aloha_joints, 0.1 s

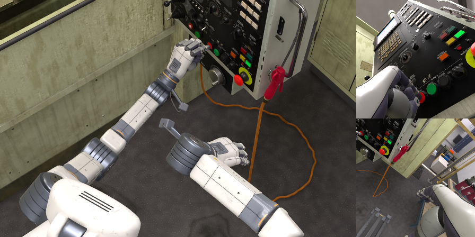R joints 115 10 -86 108 80 -96 97, 447 68 1212, 0 0 -100, 100 0 0, 96, tips 15 -12 123, 21 106 124, 4 106 125, -13 107 122, -28 104 102. L joints 36 25 3 41 -1 44 24, 761 483 1032, 99 7 -8, -8 -1 -100, 0, tips 21 -45 80, 18 -45 123, 6 -43 75, -10 -40 66, -22 -39 60. Torso joints 752. Camera -41 -414 2497, 33 43 -84, 79 -61 0
[0.624, 0.433, 0.045, 0.721, -0.017, 0.771, 0.411, 0.00, 0.021, -0.045, 0.080, 0.018, -0.045, 0.123, 0.006, -0.043, 0.075, -0.010, -0.040, 0.066, -0.022, -0.039, 0.060, 2.010, 0.178, -1.496, 1.893, 1.389, -1.671, 1.699, 1.00, 0.015, -0.012, 0.123, 0.021, 0.106, 0.124, 0.004, 0.106, 0.125, -0.013, 0.107, 0.122, -0.028, 0.104, 0.102, 0.752]

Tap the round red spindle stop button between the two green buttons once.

[0.621, 0.432, 0.044, 0.722, -0.019, 0.763, 0.409, 0.00, 0.021, -0.045, 0.080, 0.017, -0.045, 0.124, 0.006, -0.043, 0.076, -0.010, -0.040, 0.066, -0.022, -0.039, 0.059, 2.006, 0.179, -1.498, 1.887, 1.387, -1.667, 1.692, 1.00, 0.015, -0.012, 0.123, 0.021, 0.106, 0.124, 0.004, 0.106, 0.125, -0.013, 0.107, 0.122, -0.028, 0.104, 0.102, 0.752]
